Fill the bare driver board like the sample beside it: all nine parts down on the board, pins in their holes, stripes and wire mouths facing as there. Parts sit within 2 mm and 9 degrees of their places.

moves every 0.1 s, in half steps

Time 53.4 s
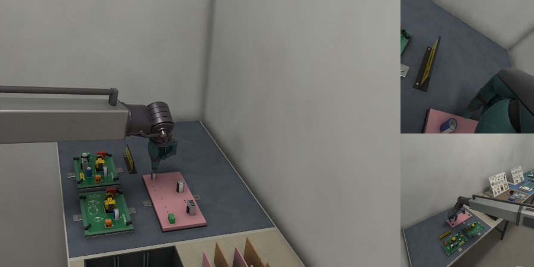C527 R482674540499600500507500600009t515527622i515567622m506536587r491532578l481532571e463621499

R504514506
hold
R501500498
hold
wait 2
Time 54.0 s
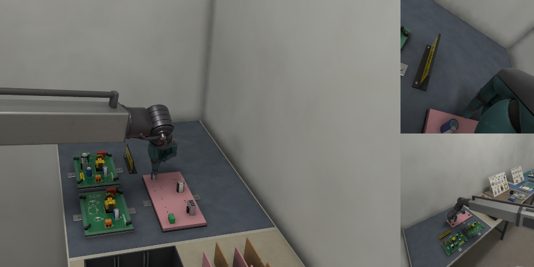C527 R482675541500600500507500600009t515527622i515567622m506536587r491532578l481532571e463622499

R496508498
R492516498t500502500i500503500
R491522500i500499500
R494520499t500504500i499500500
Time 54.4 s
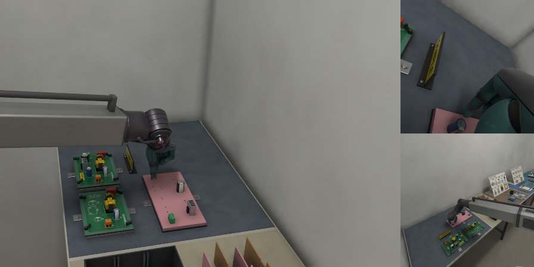C527 R481678541500600500507500600008t515529622i515568623m506536587r491532578l481532571e462624499

R496514498
R499508497i500499500
hold
hold
Rt499502500i500497500
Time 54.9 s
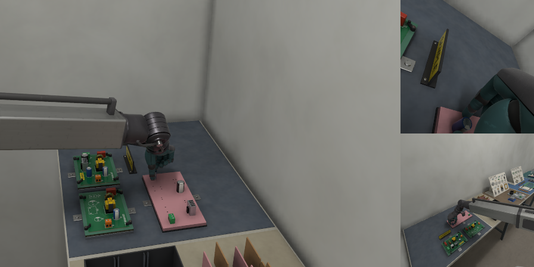C527 R480680541500600500507500600005t515531622i515567623m506536587r491532578l481532571e461626499

Rt500504500i501494499
Rt500504500i501492499
Rt500504500
Rt500502499i499503501l501500500
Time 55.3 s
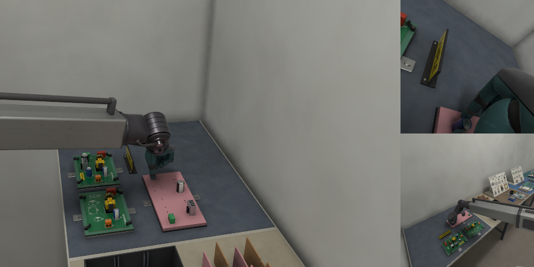C527 R480680541500600500507500600000t515534622i516562622m506536587r491532578l481532571e461626499

Rt501508497i500498500m500499497r500499497l501500498
Rt501513495i501492498m500498496r500499496l502499496
Rt501512495i502488497m500498496r500499496
Rt501513496i502485496m500498496r500499496l502499496
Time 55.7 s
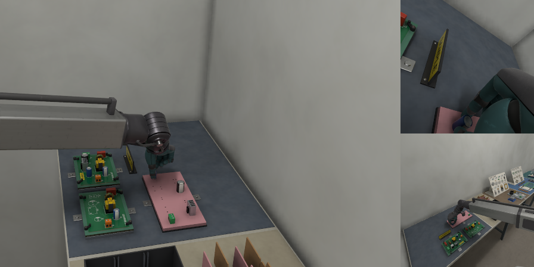C527 R480680541500600500507500600000t515537621i516563622m506535583r492531575l482531567e461626499

Rm500498496r500499496l502499496
Rm500499496r500499496
Rt501513495m500499496r500499496l501500496
Rm500499496r500499496l501500496
